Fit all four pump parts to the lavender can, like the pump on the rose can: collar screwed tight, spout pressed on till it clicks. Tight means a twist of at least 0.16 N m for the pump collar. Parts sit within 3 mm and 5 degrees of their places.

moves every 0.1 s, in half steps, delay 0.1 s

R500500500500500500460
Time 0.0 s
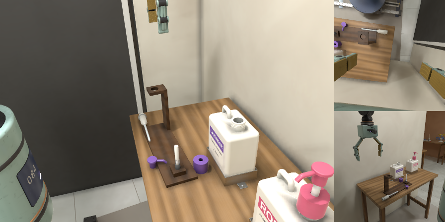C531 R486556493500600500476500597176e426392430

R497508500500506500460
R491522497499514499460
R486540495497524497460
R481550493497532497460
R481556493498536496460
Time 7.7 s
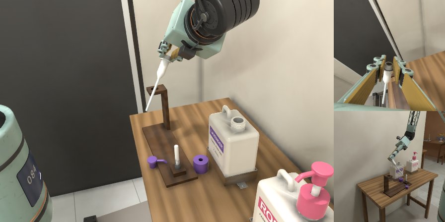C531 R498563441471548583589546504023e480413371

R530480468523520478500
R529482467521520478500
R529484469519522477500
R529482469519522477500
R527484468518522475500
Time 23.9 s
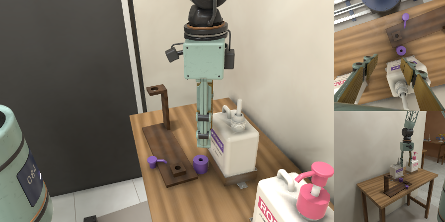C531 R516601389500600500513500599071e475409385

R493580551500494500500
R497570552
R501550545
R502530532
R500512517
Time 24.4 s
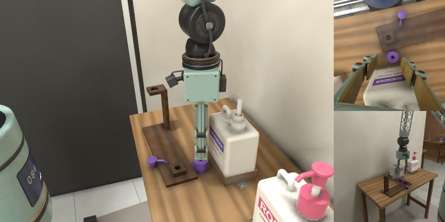C531 R515620401499600499508501600071e487421396

R500504506
hold
hold
R500522500
R500544500
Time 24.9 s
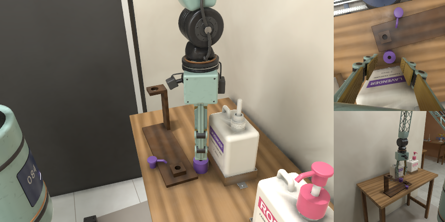C531 R515621402500600500509500600071e488423397

R501552501
R500544500
R500536500
R501530501
R499516501
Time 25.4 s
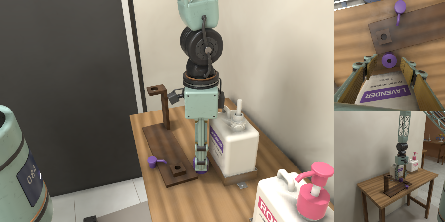C531 R515632402499600500509500600071e496431398

hold
hold
R500500500500502500460
R500500500500502500460
R500500500500500500460
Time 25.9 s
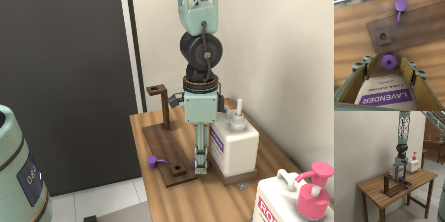C531 R515634402500600500509500600066e497433399

R500500500500500500460
R500500500500500500460
R500500500500500500490
R500500500500500500490
R501500499500500500490
hold
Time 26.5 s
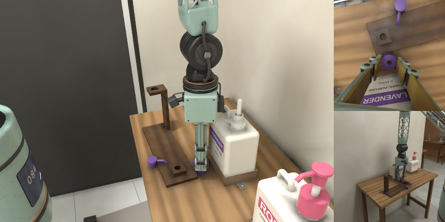C531 R515634402500600500509500600044e497433398

R500500500
hold
hold
hold
R500474500500496500500
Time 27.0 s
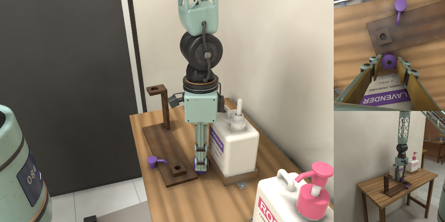C531 R515634402500600500509500600044e497433398

R500444500500490500500
R500414497500482500500
R503400494500474500500
R503390489499470501500
R505388486499470501500
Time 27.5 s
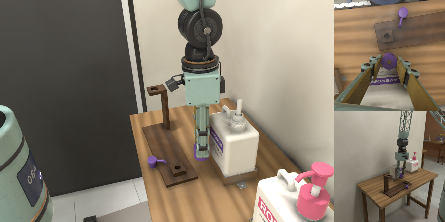C531 R515615401501600500493500600044e480414394

R508390480500470503500
R512394473500472503500
R517396467500472503500
R523398461499470501500
R530402454499470501500
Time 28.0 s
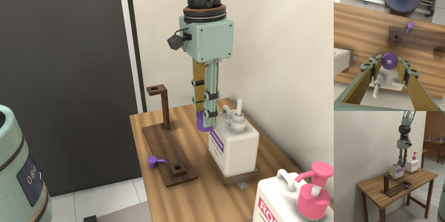C531 R519585395500600501466499594044e458397385

R540410449499470501500
R557424457497470500500
R569442474497470500500
R570474516497472500500
R560506553497474500500
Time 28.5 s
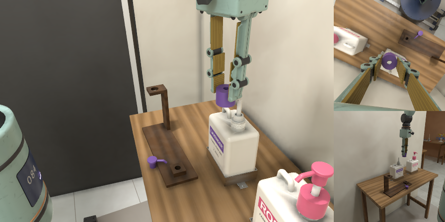C531 R532565385500600501441499581044e454394379

R539520561497480497500
R521516545500486497500
R506508520
hold
R500502500
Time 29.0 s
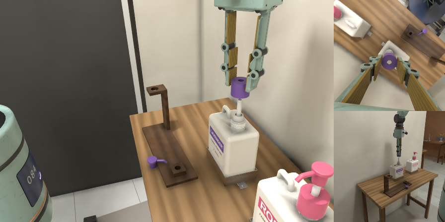C531 R539568396500600499431500572044e459398385

hold
hold
hold
R500512500
R500526500
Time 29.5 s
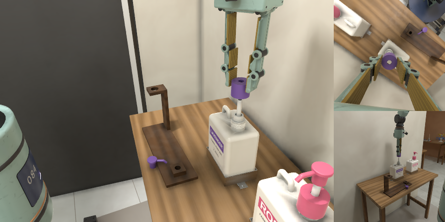C531 R539568396500600500431500572044e460398385

R501544499
R500552500
R501546501
R500534500
R499528499
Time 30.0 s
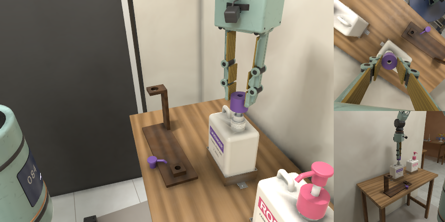C531 R540579396499600500431499572044e467403386

R500530500
R500528500
R499528499
R499526499
R500520500500504500500
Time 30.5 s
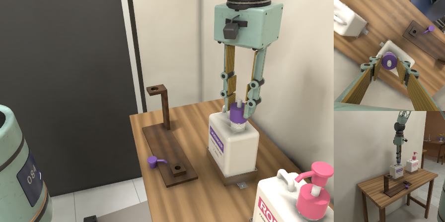C531 R539587396499600500431500572044e472407387

R500510500500534500500
R500508500500566500500
R500508500500580500500
R500508500500582500500
R500506500500584500500
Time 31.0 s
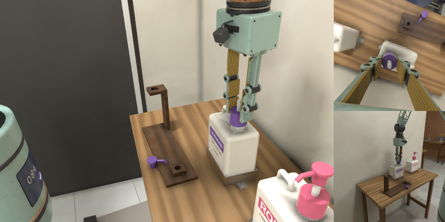C531 R539589396500600500472500596044e473407387

R500506500499584499500
R500506500500582500500
R500506500500582500500
R501506501500584500500
R501506501500584500500
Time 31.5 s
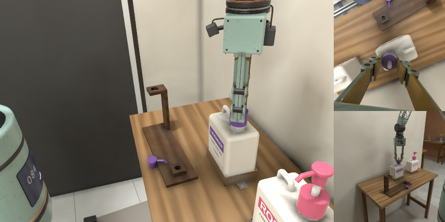C531 R539589396500600500547500588044e473407387

R500506500500582500500
R500506500500582500500
R500506500500584500500
R500506500500584500500
R500506500500582500500
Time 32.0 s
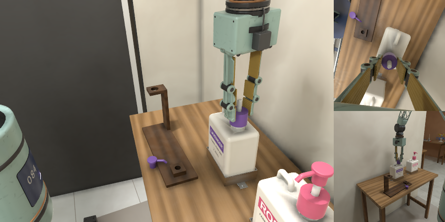C531 R539589396500600500595500530044e473407387

R500506500500582500500
R500504500500584500500
R500504500500584500500
R500504500500584500500
R500504500501582501500
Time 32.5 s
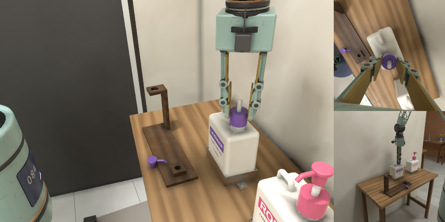C531 R539589396500600500589500455044e473407387

R500504500500582500500
R500504500500582500500
R500504500500580500500
R500504500500552500500
R500504500500520500500
